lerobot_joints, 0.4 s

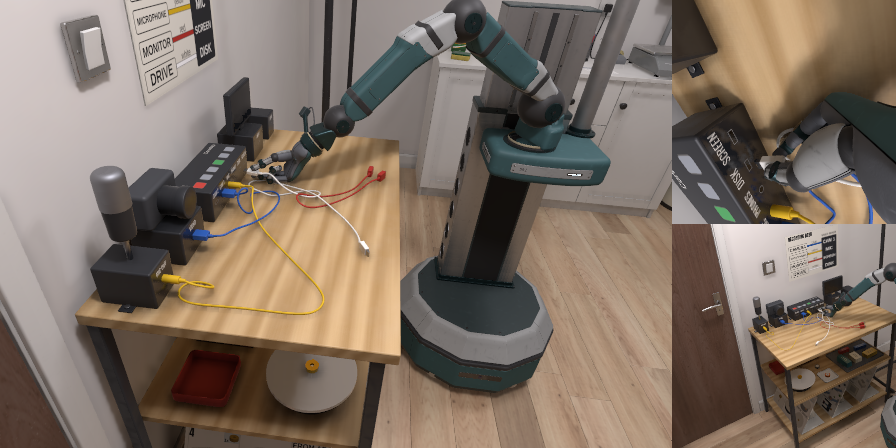R joints 70 47 88 -5 171, 312 -707 38, 43 -90 -6, -13 0 -99, 0, tips 15 37 125, 16 58 126, 7 45 64. Torso joints 480. Base. Camera 1243 -420 525, -83 -7 -55, -12 99 5
{"j1.pos": 69.6, "j2.pos": 46.9, "j3.pos": 88.4, "j4.pos": -5.2, "j5.pos": 171.4, "grip.pos": 0, "thumb_x.pos": 15.0, "thumb_y.pos": 37.4, "thumb_z.pos": 124.7, "index_x.pos": 15.7, "index_y.pos": 57.9, "index_z.pos": 126.0, "middle_x.pos": 6.9, "middle_y.pos": 44.6, "middle_z.pos": 63.8, "t1.pos": 480.0, "forward.pos": 0.0, "left.pos": 0.0, "turn_left.pos": 0.0}

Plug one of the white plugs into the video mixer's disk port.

{"j1.pos": 69.7, "j2.pos": 48.1, "j3.pos": 86.3, "j4.pos": -4.8, "j5.pos": 171.4, "grip.pos": 0, "thumb_x.pos": 15.0, "thumb_y.pos": 44.4, "thumb_z.pos": 122.7, "index_x.pos": 16.7, "index_y.pos": 49.9, "index_z.pos": 124.0, "middle_x.pos": 6.8, "middle_y.pos": 44.9, "middle_z.pos": 63.9, "t1.pos": 480.0, "forward.pos": -0.2, "left.pos": 0.0, "turn_left.pos": 0.0}
